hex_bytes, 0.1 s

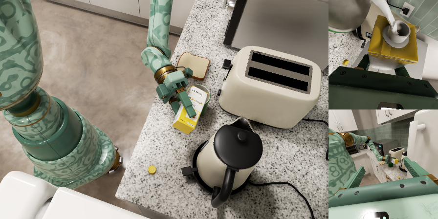R -366 400 65, 73 7 68, 68 -9 -73, 110. L 72 670 318, 43 19 -88, 25 -96 -8, 56. Camera 816, 1 89 45, 100 -1 0

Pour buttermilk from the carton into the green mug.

8008008008008008000007FE80C7F77E87F67F9894
